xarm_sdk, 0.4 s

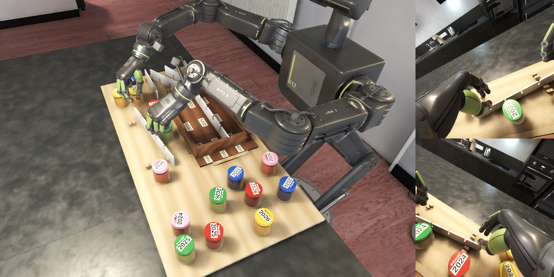R 634 -236 114, 3 30 -95, 98 17 9, 12, tips 15 33 124, 24 61 125, 6 61 125, -10 40 66, -21 39 59. L 598 -45 117, 11 -16 -98, -98 -17 -9, 13, tips 15 -33 125, 24 -61 126, 6 -61 125, -10 -40 66, -22 -39 60. Base. Camera 741 654 759, -29 -65 -70, -92 40 0
right.set_servo_cartesian([633.6, -236.0, 113.8, 174.8, -16.9, 101.3])
right.set_gripper_position(109)
right.move_thumb(15.2, 33.4, 124.0)
right.move_index(24.1, 60.6, 125.2)
right.move_middle(6.2, 60.7, 124.8)
right.move_ring(-9.6, 40.4, 65.9)
right.move_little(-21.1, 38.9, 59.5)
left.set_servo_cartesian([598.3, -45.4, 117.0, -174.9, -10.0, -81.3])
left.set_gripper_position(118)
left.move_thumb(15.2, -32.7, 124.7)
left.move_index(23.9, -61.3, 126.0)
left.move_middle(6.3, -60.9, 125.5)
left.move_ring(-9.7, -40.1, 66.1)
left.move_little(-21.5, -38.5, 59.8)
base.move(0.0, 0.0, 0.0)

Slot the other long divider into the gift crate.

right.set_servo_cartesian([633.4, -237.4, 88.6, 174.8, -16.9, 101.3])
right.set_gripper_position(108)
right.move_thumb(15.3, 33.1, 124.0)
right.move_index(24.1, 60.7, 125.2)
right.move_middle(6.1, 60.8, 124.8)
right.move_ring(-9.7, 40.5, 65.2)
right.move_little(-20.9, 38.9, 59.5)
left.set_servo_cartesian([599.4, -44.7, 91.0, -174.7, -9.5, -80.8])
left.set_gripper_position(122)
left.move_thumb(15.2, -32.8, 124.7)
left.move_index(23.9, -61.2, 126.0)
left.move_middle(6.3, -61.3, 125.6)
left.move_ring(-9.7, -40.0, 65.6)
left.move_little(-21.3, -38.6, 59.9)
base.move(0.0, 0.1, 0.0)
